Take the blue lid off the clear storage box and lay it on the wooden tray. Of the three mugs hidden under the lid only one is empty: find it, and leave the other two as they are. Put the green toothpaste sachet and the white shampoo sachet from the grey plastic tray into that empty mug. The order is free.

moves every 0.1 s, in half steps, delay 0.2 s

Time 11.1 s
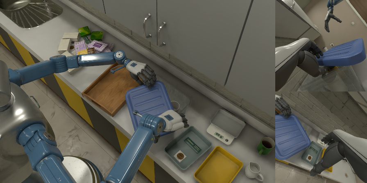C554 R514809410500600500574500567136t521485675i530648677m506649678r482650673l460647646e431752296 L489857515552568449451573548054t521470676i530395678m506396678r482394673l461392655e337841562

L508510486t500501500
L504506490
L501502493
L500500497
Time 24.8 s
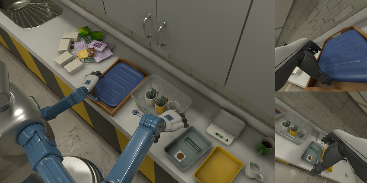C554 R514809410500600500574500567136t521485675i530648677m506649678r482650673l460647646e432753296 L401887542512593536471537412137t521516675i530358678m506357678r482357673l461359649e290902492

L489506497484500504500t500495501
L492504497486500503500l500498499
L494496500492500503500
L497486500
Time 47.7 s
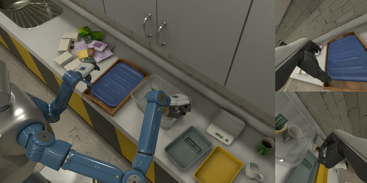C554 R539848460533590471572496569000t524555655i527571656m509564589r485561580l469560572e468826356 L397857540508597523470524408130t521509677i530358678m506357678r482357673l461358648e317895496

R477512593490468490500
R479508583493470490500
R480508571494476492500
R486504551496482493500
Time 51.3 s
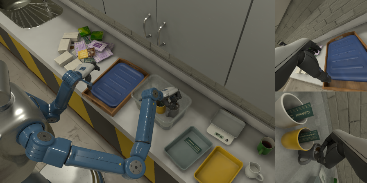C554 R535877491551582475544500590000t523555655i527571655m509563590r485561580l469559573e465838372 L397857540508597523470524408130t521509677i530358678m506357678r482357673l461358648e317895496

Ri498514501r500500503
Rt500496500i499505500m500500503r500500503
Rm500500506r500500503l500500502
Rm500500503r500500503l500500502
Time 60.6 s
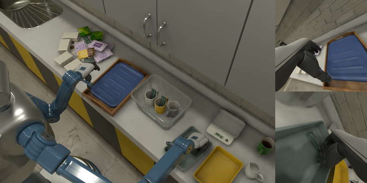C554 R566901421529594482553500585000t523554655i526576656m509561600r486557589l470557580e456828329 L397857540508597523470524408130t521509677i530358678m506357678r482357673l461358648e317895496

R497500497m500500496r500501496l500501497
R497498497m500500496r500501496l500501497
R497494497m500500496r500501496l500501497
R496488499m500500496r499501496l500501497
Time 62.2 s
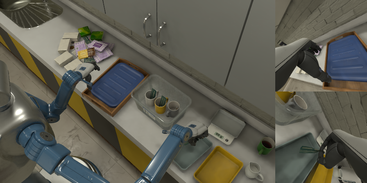C554 R559867425530594482552500585000t524554655i526576657m509562593r486560583l469558576e458815324 L397857540508597523470524408130t521509677i530358678m506357678r482357673l461358648e317895496

R492478503m500501497r500501497l500501498
Rt501505498i501496498m500500499r499500499
Rt501504498m500500502r500499501l501499501
Rm500499503r500499503l501499502
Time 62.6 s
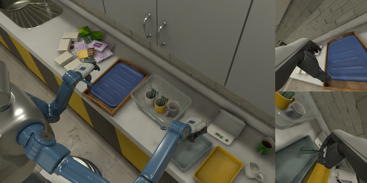C554 R558862426529594482553500585000t524554655i526576657m509564590r486561580l469559573e458814324 L398857540508597523470524408130t521509677i530358678m506357678r482357673l461358648e317895496

Rm500499503l501499503
Rm500500502r500500502
hold
Rm500500501
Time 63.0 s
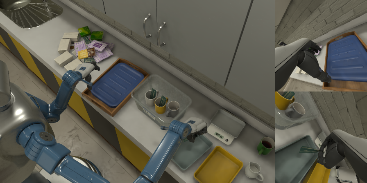C554 R558862425529594482553500585000t525554655i527576657m510563593r486560583l469558576e458814324 L398857540508597523470524408130t521509677i530358678m506357678r482357673l461358648e317895496

hold
hold
R494488508
R492478517500500497500
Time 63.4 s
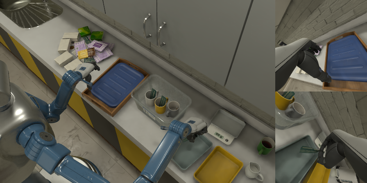C554 R558862425529594482553500585000t525554655i527576657m510563594r486560584l469558576e458814324 L398857540508597523470524408130t521509677i530358678m506357678r482357673l461358648e317895496

R486464531500498494500t500505498
R482450544500496494500
R475432559499494493500
R473422569499494490500
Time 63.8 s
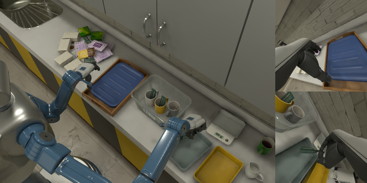C554 R556856431532593483551499586000t525554655i527576657m510562594r486560584l469558576e460814327 L397857540508597523470524408130t521509677i530358678m506357678r482357673l461358648e317895496

R470420575499494490500
R469422576499494490500
R469434579500494489500m500500499r500500499l501500499
R467448583500494489500e524508566
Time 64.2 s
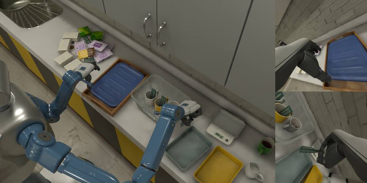C554 R551840447539591483547496588000t525554655i527576657m510563594r486560584l469558576e465816337 L397857540508597523470524408130t521509677i530358678m506357678r482357673l461358648e317895496

R466470591500494489500e521512569
R462486598499492487500m500500501l500500501
R460500602500492486500r500500501
R460506599500492486500
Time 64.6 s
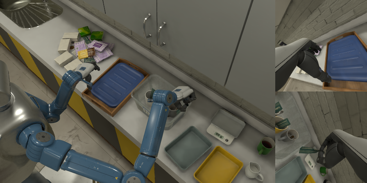C554 R545833466547587485543493590000t525554655i527576657m510562594r486559583l470558575e469818351 L397857540508597523470524408130t521509677i530358678m506357678r482357673l461358648e317895496

R463508588499492487500
R470504572500494489500m500500499r499500499l501500499
R477502551500496492500l501500500
R486502531501496496500m499500500
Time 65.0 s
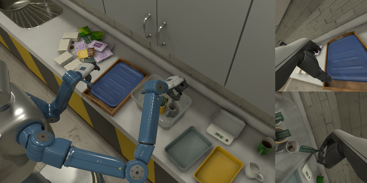C554 R539834485555582486538490592000t525554655i526576657m510562594r486559584l469558576e471823365 L398857540508597523470524408130t521509677i530358678m506357678r482357673l461358648e317895496

R492500514t499504498r500500501
R494498503501498499500m500500501
hold
hold
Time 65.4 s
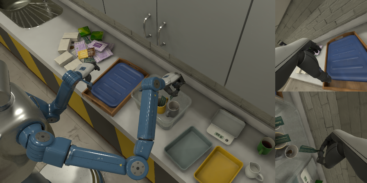C554 R538834489557581488536489593000t525554655i527576657m509562594r486559584l469558576e471824368 L398857540508597523470524408130t521509677i530358678m506357678r482357673l461358648e317895496

hold
hold
hold
hold
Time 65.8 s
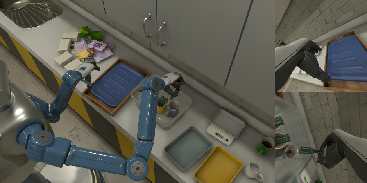C554 R538834489557581488536489593000t524555655i526577658m509562594r486559584l469558576e471824367 L397857540508597523470524408130t521509677i530358678m506357678r482357673l461358648e317895496

hold
hold
hold
hold
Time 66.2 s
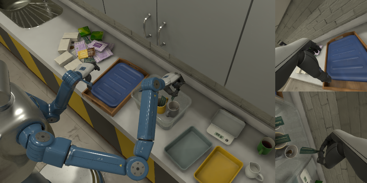C554 R538834489557581488536489593000t524555655i526577658m509562594r486559584l469558576e471824367 L397857540508597523470524408130t521509677i530358678m506357678r482357673l461358648e317895496

hold
hold
R497500500501498499500
R499504501500494497500
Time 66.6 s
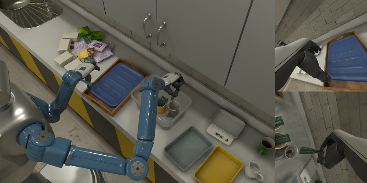C554 R538834489557581488536489593000t524555655i526577658m509562594r486559584l469558576e471824367 L397857540508597523470524408130t521509677i530358678m506357678r482357673l461358648e317895496

R499512501501488496500
R499518501504480493500
R500526500506474492500
R503532500507470490500t501505498i501494497m500500499r500500498l500500499
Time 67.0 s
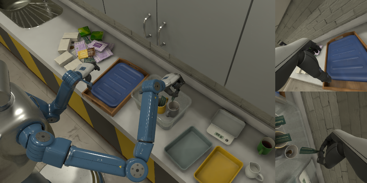C554 R538837490560579494527487595000t524555655i526577658m509562594r486559584l469558576e470825363 L398857540508597523470524408130t521509677i530358678m506357678r482357673l461358648e317895496

R503536500507468490500t501506498m500501497r500501497l500501498
R503538500506468489500i501493496r500501497l500501497
R501538501507472490500t501507497m500501497r500501497
R501540501507478493500i501492496
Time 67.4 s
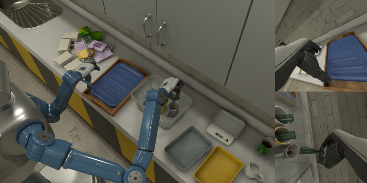C554 R540845491566575510505482598000t524555655i526577658m509563592r486560582l469559574e467827353 L397857540508597523470524408130t521509677i530358678m506357678r482357673l461358648e317895496

R500544500504486496500m500500498l500501499
R499546499503492497500r499501499
R494546500501496499500i502493496
R493546501500498500500t501504498i501495497
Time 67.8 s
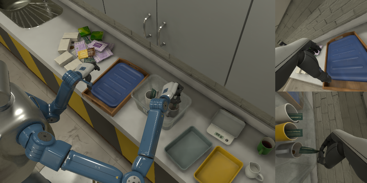C554 R540854492567572520493480598000t524555655i526577658m509564589r486561580l468560573e465829349 L398857540508597523470524408130t521509677i530358678m506357678r482357673l461358648e317895496

R490544501t501504499m500500502r500499502l501499502
R489540500m500499504r500499503l502498503
R487540499i501495498r500499503e496512501
R489536500m500500503l501499502
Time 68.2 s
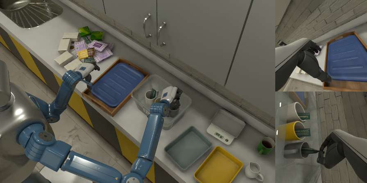C554 R539864492567572521492480598000t524555655i526577658m509563591r485560582l469559574e463832348 L398857540508597523470524408130t521509677i530358678m506357678r482357673l461358648e317895496

R490532499r500500501
R490526499
R492516500
R493508501
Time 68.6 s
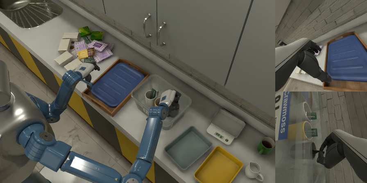C554 R538872492567572521492480598000t524555655i526577658m509563594r486560584l469558576e462835347 L398857540508597523470524408130t521509677i530358678m506357678r482357673l461358648e317895496

Rm500500501
hold
hold
Rt500502499i500497498m500499501r500499501l501500501
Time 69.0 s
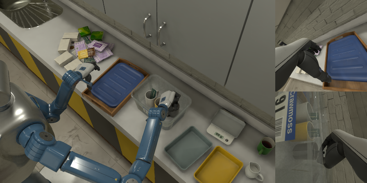C554 R537873492567572521492480598000t524555655i526577658m509563595r486560584l469558576e461835348 L397857540508597523470524408130t521509677i530358678m506357678r482357673l461358648e317895496

Rt500496499i499504498m500499504r500499503l501498503
Rt500490500i499511499m499498506r500501505l501498505
Rt500488500i498513499m499498506r500498508l501498505
Ri499509500m500499505
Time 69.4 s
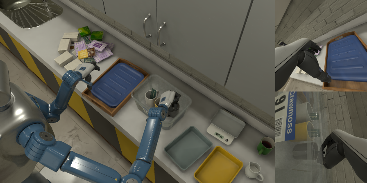C554 R537873492567572521492480598000t524551654i526581656m509561599r486559587l470556579e461835348 L397857540508597523470524408130t521509677i530358678m506357678r482357673l461358648e317895496

Rr500498504l500500503
Rm500501502
Rm500501502
R496496499m500501502
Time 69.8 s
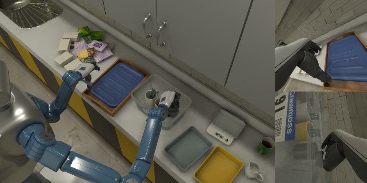C554 R537873492567572521492480598012t524542654i525591657m509561604r486557594l469555584e461835348 L397857540508597523470524408130t521509677i530358678m506357678r482357673l461358648e317895496

R496490499
R497480500
R497468500
R497454500
R496436499
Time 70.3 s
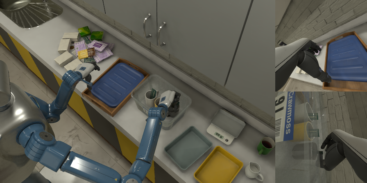C554 R537871492567572521492480598012t524542654i525591657m509561605r486557594l469555584e462834347 L398857540508597523470524408130t521509677i530358678m506357678r482357673l461358648e317895496

R492422494
R483416489
R472418477
R462422465
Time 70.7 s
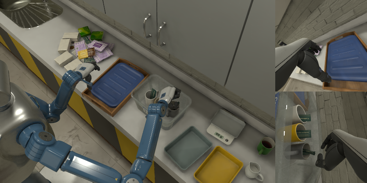C554 R536858491567571521492479598012t524542654i525591657m509561605r486557594l469555584e464828346 L398857540508597523470524408130t521509677i530358678m506357678r482357673l461358648e317895496

R458432460
R458446460
R465464467
R476476479
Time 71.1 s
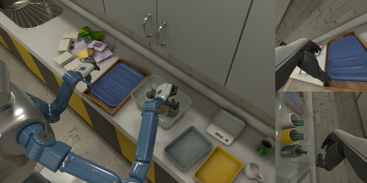C554 R529843484567571521492479597012t524542654i525591657m509561605r486557594l469555584e463821337 L397857540508597523470524408130t521509677i530358678m506357678r482357673l461358648e317895496

R484488490
hold
hold
hold
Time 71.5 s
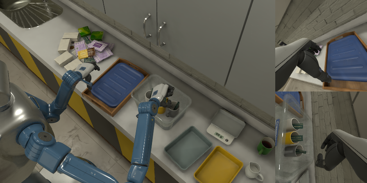C554 R524839480567571521492479597012t524542654i525591657m509561605r486557594l469555584e462818333 L397857540508597523470524408130t521509677i530358678m506357678r482357673l461358648e317895496

hold
R496496499
hold
hold
hold
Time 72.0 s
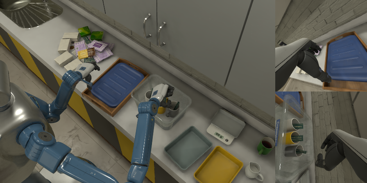C554 R525839480567572521492480598012t524542654i525591657m509561605r486557594l469555584e462818333 L398857540508597523470524408130t521509677i530358678m506357678r482357673l461358648e317895496

hold
hold
hold
hold
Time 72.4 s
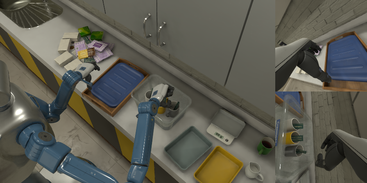C554 R525839480567572521492480598012t524542654i525591657m509561605r486557594l469555584e462818333 L398857540508597523470524408130t521509677i530358678m506357678r482357673l461358648e317895496

hold
hold
hold
hold
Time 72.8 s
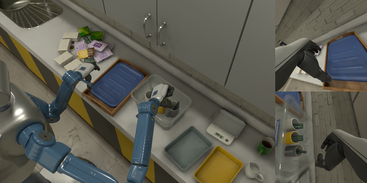C554 R525839480567572521492480598012t524542654i525591657m509561605r486557594l469555584e462818333 L397857540508597523470524408130t521509677i530358678m506357678r482357673l461358648e317895496

done
